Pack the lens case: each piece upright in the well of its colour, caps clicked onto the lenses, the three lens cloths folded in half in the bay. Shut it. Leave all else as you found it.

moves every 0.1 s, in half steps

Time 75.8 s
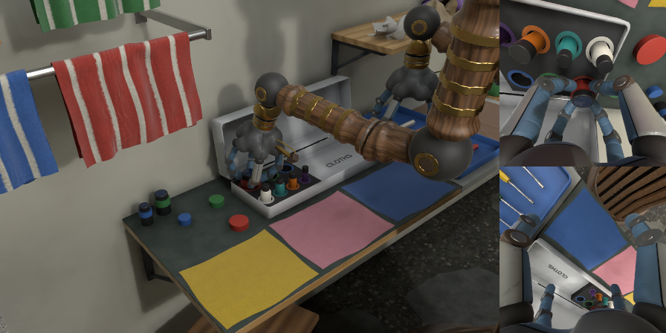C531 R600648534500600500420500440196t500390679i609500679m500609679r391500679e689611491 L495674528479596520501520402041t500530678i529500678m500469678r468500678e584610440

L503508500
L501496499
L501496499
hold
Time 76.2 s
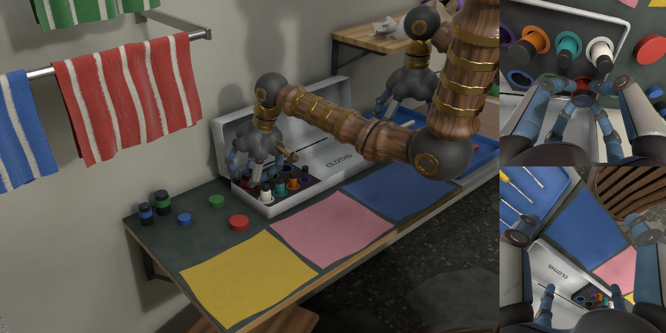C531 R600648534500600500420500440196t500390679i609500679m500609679r391500679e688611491 L495674528479596520501520402041t500530678i529500678m499469678r468500678e584610440

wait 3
Lt500494497i488500494m501509496r512500495
L503498500t500499500i499500500m500501500r501500500
Lt500501500i501500500m500499500r499500500
Lt500501500i501500500m500498500r499500500
Lt500502499i502500499r498500499
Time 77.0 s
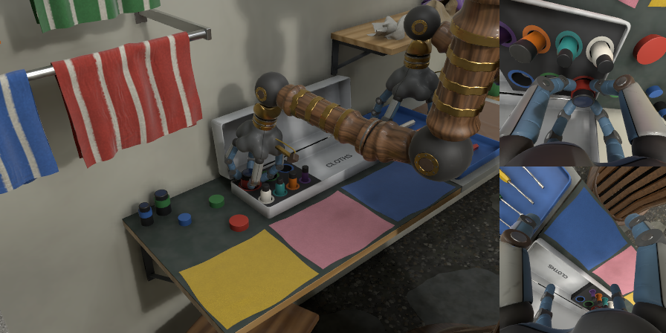C531 R600648534500600500420500440196t500390679i609500679m500609679r391500679e689611491 L495674528479596520501521402045t500531679i531500679m499467679r466500679e584610440

L501500499t500502500i502500500m500498500
Lt500506500i507500500m500495500r495500500
hold
Lr497500501
